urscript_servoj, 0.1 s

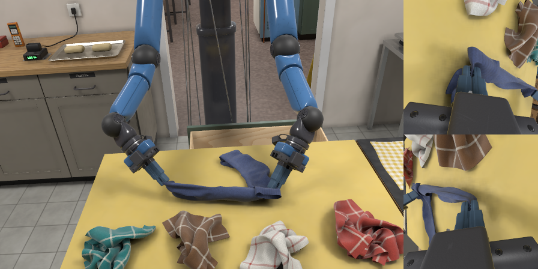R joints 13 25 55 51 -67 -29, 659 -189 858, 45 63 -64, 17 -76 -63, 3. L joints 4 27 50 46 -52 -14, 691 135 839, 52 -53 -67, 1 -78 62, 5. Torso joints 741. Base. Camera 1493 -18 1547, -84 -4 -54, -1 100 -7
servoj([0.2333, 0.4348, 0.9627, 0.8921, -1.1669, -0.5075]) # right
rq_move(247) # right
servoj([0.0754, 0.4627, 0.8810, 0.8035, -0.9029, -0.2393]) # left
rq_move(243) # left
set_torso([0.741])
set_base([0.000, 0.000, 0.0000])

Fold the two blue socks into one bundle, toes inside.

servoj([0.2497, 0.4424, 0.9523, 0.8919, -1.1764, -0.5200]) # right
rq_move(255) # right
servoj([0.0758, 0.4621, 0.8820, 0.8023, -0.9024, -0.2379]) # left
rq_move(239) # left
set_base([0.000, 0.000, 0.0001])
